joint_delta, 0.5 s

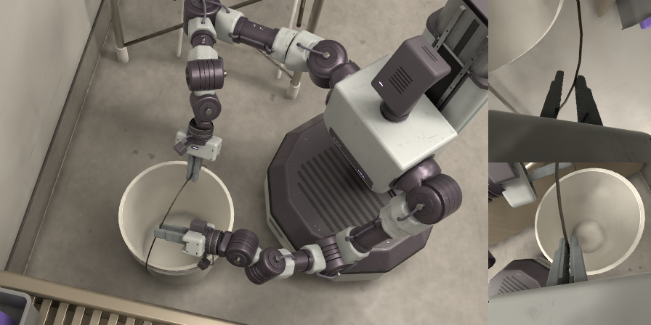R joints 73 63 -59 133 -71 -10 -60, 483 -192 475, 44 44 -78, 59 -80 -11, 5. L joints 27 -7 -15 98 -42 -40 157, 628 -126 478, 66 -73 -20, 60 34 72, 22. Torso joints 187. Camera 795 326 2056, -27 -29 -92, -83 55 7

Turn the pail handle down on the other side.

R501502501502500501501495 L473550523602409484571500
